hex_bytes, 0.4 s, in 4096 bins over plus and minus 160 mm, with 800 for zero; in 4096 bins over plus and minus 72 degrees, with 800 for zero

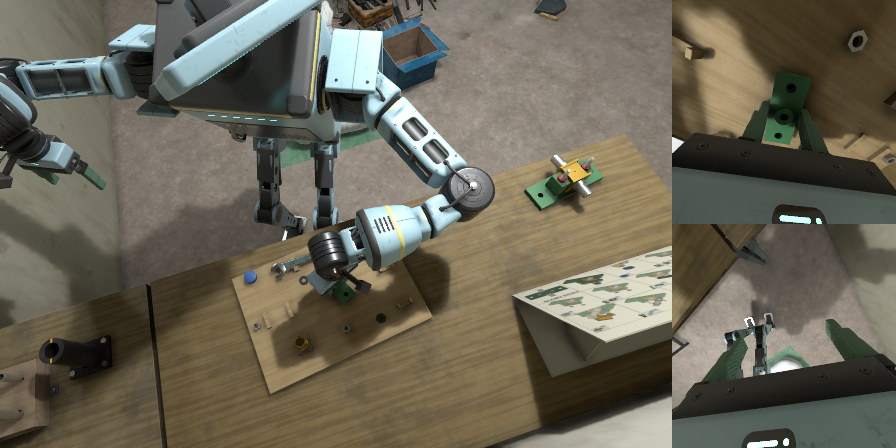R -648 725 461, 0 100 0, -99 0 16, 110. L -73 943 271, 0 100 -1, -75 0 -66, 40. Base. Camera 973, -7 91 42, 100 8 0

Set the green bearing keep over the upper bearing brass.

8008008008008008000008027FF741800800800B8E800800800
